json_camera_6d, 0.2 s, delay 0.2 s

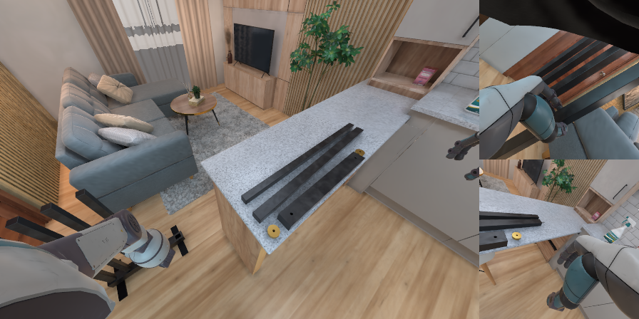R 744 16 531, 0 70 72, 34 -68 65, 75, tips 22 10 153, 30 105 155, 6 106 155. L -620 427 908, -60 -57 56, 80 -43 41, 24, tips 22 -34 153, 31 -77 154, 6 -78 154. Base. Head 20 46. Camera 1393, 0 -69 -72
{"right": {"position": [0.744, 0.016, 0.531], "rotation": [-0.940, -0.241, 0.240, 0.340, -0.677, 0.652], "gripper": 0.075, "thumb": [0.022, 0.010, 0.153], "index": [0.030, 0.105, 0.155], "middle": [0.006, 0.106, 0.155]}, "left": {"position": [-0.620, 0.427, 0.908], "rotation": [-0.007, -0.699, -0.715, 0.801, -0.433, 0.415], "gripper": 0.024, "thumb": [0.022, -0.034, 0.153], "index": [0.031, -0.077, 0.154], "middle": [0.006, -0.078, 0.154]}, "base": [0.000, 0.000, 0.000], "head": [0.350, 0.803]}

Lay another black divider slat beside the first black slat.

{"right": {"position": [0.744, 0.016, 0.531], "rotation": [-0.940, -0.241, 0.239, 0.340, -0.677, 0.652], "gripper": 0.074, "thumb": [0.021, 0.011, 0.153], "index": [0.030, 0.105, 0.155], "middle": [0.006, 0.105, 0.155]}, "left": {"position": [-0.620, 0.406, 0.887], "rotation": [-0.008, -0.698, -0.716, 0.801, -0.433, 0.414], "gripper": 0.009, "thumb": [0.026, -0.071, 0.139], "index": [0.029, -0.052, 0.144], "middle": [0.006, -0.063, 0.148]}, "base": [0.000, 0.000, 0.000], "head": [0.349, 0.803]}
